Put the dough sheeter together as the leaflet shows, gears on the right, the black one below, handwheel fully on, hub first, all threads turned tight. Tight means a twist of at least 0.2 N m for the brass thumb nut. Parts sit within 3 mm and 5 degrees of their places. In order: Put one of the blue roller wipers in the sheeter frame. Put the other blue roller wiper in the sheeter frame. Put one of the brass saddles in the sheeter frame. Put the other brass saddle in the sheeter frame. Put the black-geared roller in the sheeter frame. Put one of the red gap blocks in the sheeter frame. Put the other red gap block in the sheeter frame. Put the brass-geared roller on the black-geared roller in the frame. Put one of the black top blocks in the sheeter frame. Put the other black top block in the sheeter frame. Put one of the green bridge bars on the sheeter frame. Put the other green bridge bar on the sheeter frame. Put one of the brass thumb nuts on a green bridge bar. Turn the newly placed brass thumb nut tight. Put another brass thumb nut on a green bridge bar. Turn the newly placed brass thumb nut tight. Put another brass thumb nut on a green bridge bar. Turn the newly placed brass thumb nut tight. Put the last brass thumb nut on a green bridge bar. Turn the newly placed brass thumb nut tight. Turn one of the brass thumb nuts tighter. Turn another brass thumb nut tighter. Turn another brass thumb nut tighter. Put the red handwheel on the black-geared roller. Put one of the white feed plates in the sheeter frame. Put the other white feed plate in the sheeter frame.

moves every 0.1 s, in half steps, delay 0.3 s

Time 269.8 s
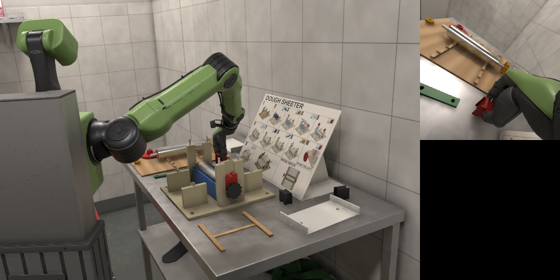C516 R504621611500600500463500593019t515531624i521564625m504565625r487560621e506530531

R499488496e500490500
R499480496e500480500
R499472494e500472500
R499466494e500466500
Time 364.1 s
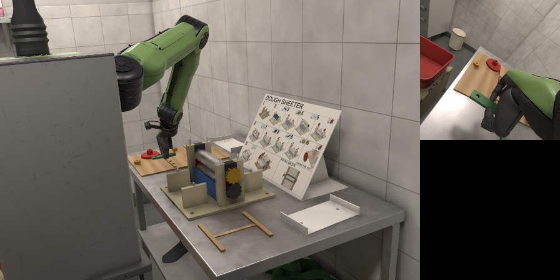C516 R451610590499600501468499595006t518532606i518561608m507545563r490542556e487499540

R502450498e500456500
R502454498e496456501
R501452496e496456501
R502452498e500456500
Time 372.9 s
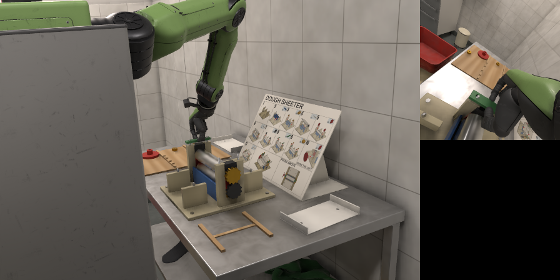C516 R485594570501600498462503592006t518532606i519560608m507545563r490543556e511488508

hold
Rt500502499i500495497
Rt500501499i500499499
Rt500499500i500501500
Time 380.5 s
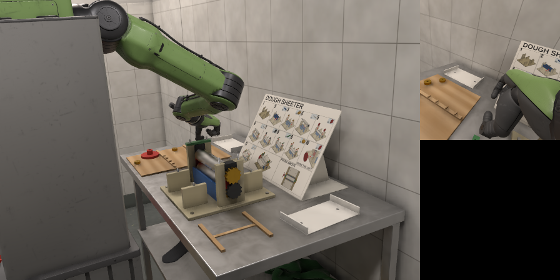C516 R493600603496591541583481552018t517524607i517570607m507543574r490540566e507541506

R508520507494534509500
R505518505494534509500
R505518505492534510500
R503516503492534510500
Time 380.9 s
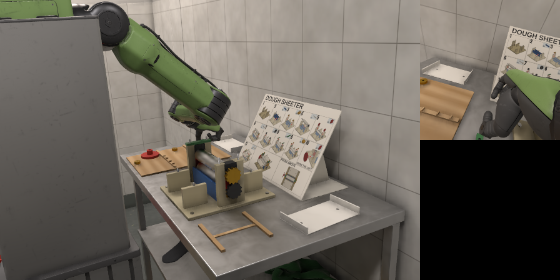C516 R494606605500593537596490526018t517524607i517570607m507543574r490540566e494553511

R500514502492532510500
R500514500490532508500
R500514500490534508500
R498512498490534508500
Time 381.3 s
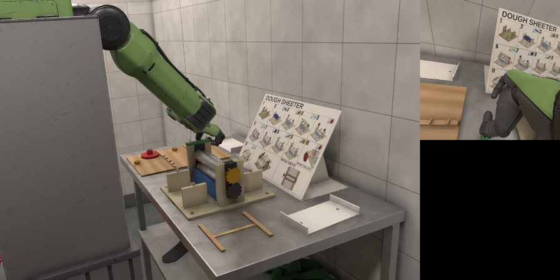C516 R495610606502595532600497504018t517524607i517570607m507543574r490540566e487556517

R497510495490532508500
R496510493491532508500
R494510491491534508500
R492508490490534508500
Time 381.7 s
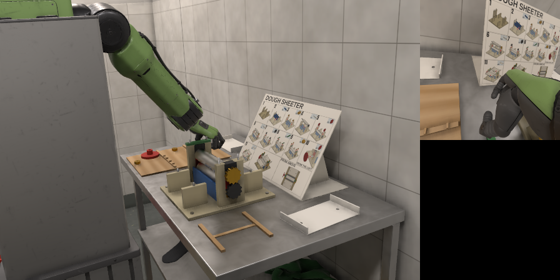C516 R494613607502597524598503479018t517524607i517570607m507543574r490540566e477556526

R489504488489534506500
R487504486491534506500
R485502485491534506500
R482500483491534504500
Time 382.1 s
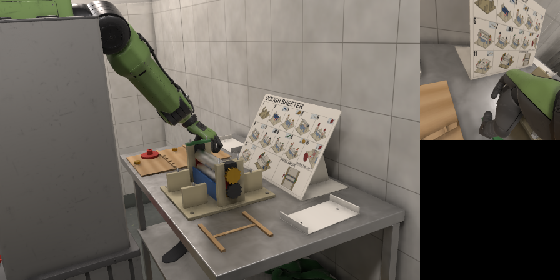C516 R492616605501599515587506452018t517524607i517570607m507543574r490540566e467552538

R479498480491534504500
R479496478491532504500
R479494478490530502500
R481494479492526502500
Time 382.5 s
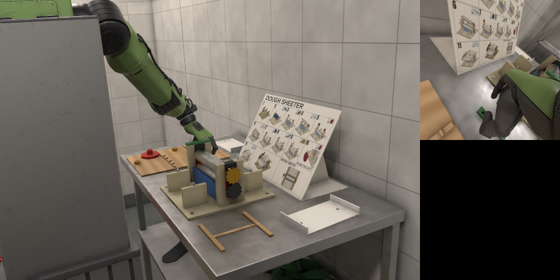C516 R488617602501600508571505430018t517524607i517570607m507543574r490540566e460545547

R484494481494518501500
R486494484496512501500
R494496489498508500500
hold
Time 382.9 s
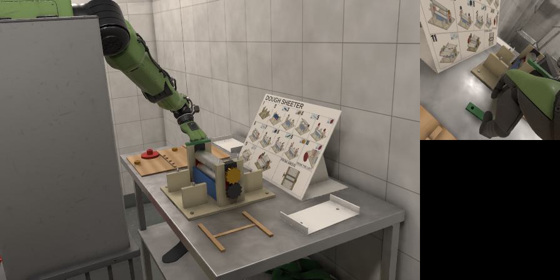C516 R483616599500600501555501416018t517524607i517570607m507543574r490540566e455537553

hold
hold
hold
hold
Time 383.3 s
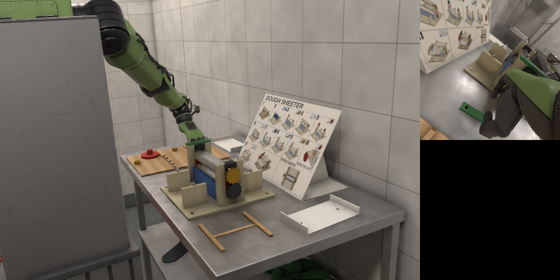C516 R482616597500600500551500414018t517524607i517570607m507543574r490540566e455535555

R499500496
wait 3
R501504496
R501516496e500522498
R499532496e502542498
R499546496e500550498
R502550498e500548498
R502550498e500548498
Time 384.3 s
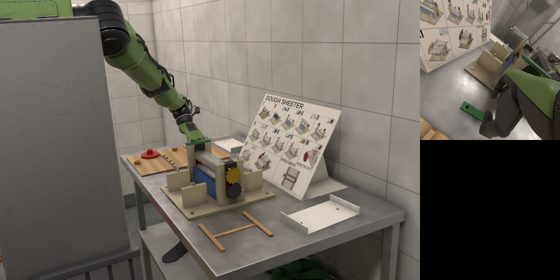C516 R482619597500600500551500414018t517524607i517570607m507543574r490540566e455540554

R501540496e500546498
R499526496e502538498
hold
hold
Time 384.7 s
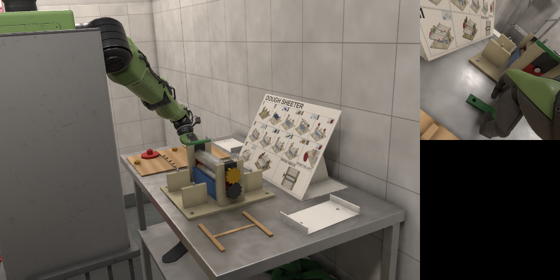C516 R482630597500600500551500414018t517524607i517570607m507543574r490540566e455550554

hold
hold
hold
Rt500505500i500495500
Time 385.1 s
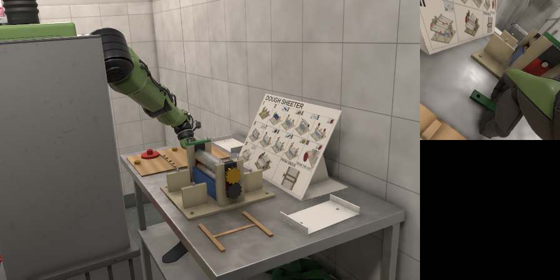C516 R482632597500600500551500414018t517524607i517570607m507543574r490540566e455552554

hold
Ri500495500
Rt500502500i501495500
Ri501495500
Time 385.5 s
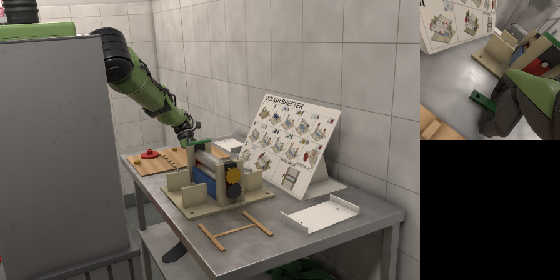C516 R482632597500600500551500414012t517527607i517566608m507543574r490540566e455552554

Rt500502500i500495500
Rt500503500i500495500
Rt500500499i500499500
Rt500502498i500498498
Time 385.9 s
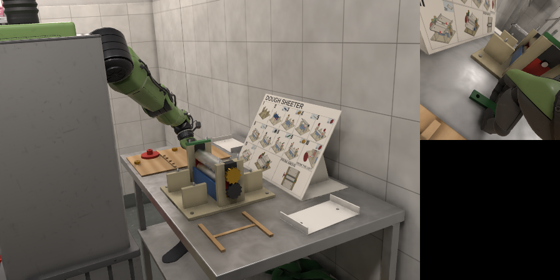C516 R482632597500600500551500414008t517530607i518561608m507543574r490540566e455552554

R501502496t501505497i501496497m500500497r500500497
Rt501506498i501495497
Rt500504498m500500497r500500497
R501502494m500500497r500500497
Ri501494497m500500497
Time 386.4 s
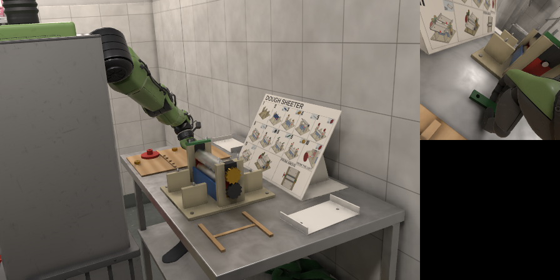C516 R482632597500600500551500414006t518531606i518560607m507543572r490540564e455552554

R499504494m500500497r500500497
hold
Rm500500497r500501497
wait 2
Rm500501498r500501499
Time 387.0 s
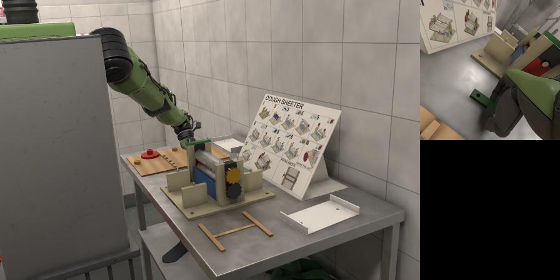C516 R482632597500600500551500414005t518532606i518561607m507543567r490540559e455552554

hold
hold
Rm500501499r500501499
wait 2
R501502496
R501494496e500496498
R501480496e500482498
R499464496e500470498
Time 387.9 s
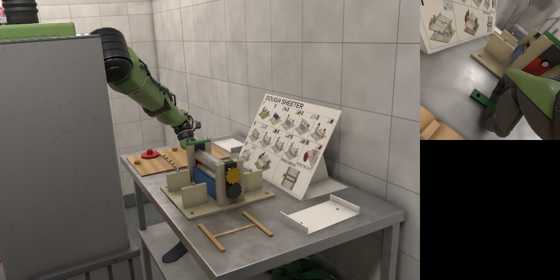C516 R482632597500600500551500414006t518532606i518561607m507545563r490543556e455552555

R499450494e502464498
R499444494e502460498
R501448494e502458498
R501454494e500458498
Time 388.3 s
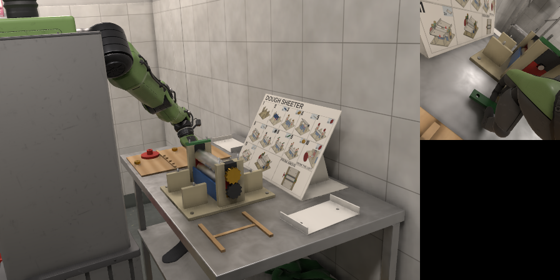C516 R482628597500600500551500414006t518532606i518561608m507545563r490543556e455548554

R501456494e500460498
R499452494e500460498
R499452494e500458498
R499454494e500458500
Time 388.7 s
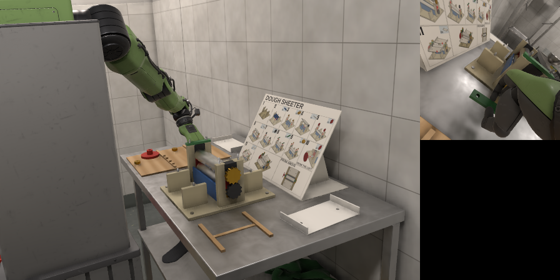C516 R482616597500600499551499414006t518532606i518561608m507545563r490543556e455536554

R499454494e500458498
R501452494e500460498
R501456494e500458498
R501466494e498458500
